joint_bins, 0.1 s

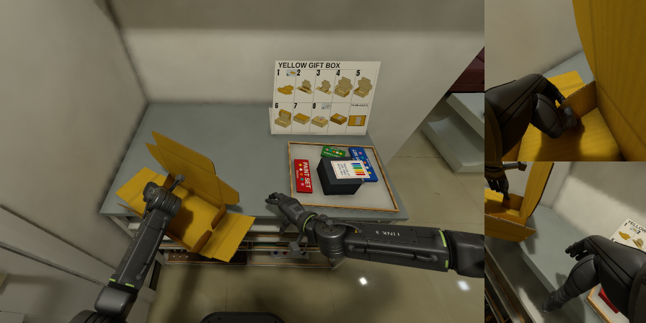R joints 45 53 -97 113 -26 -33 103, 424 -100 828, 21 34 -92, 87 37 33, 81, tips 12 -11 103, 18 88 104, 4 90 105, -10 90 102, -23 86 87. L joints 3 12 -13 93 -30 -65 98, 528 273 797, 46 -9 -88, -37 -92 -10, 0, tips 18 -31 90, 16 -42 91, 6 -38 53, -8 -35 48, -18 -35 43. Torso joints 791. Base. Camera 127 -1 1455, 63 0 -78, 0 -100 0

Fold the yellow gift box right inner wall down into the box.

135 135 126 143 139 122 120 255 128 128 128 128 128 128 128 128 128 128 128 128 128 128 128 128 128 128 128 128 128 128 1 128 129 129 127 127 129 128 128 128 128 128 128 128 128 128 128 128 128 128
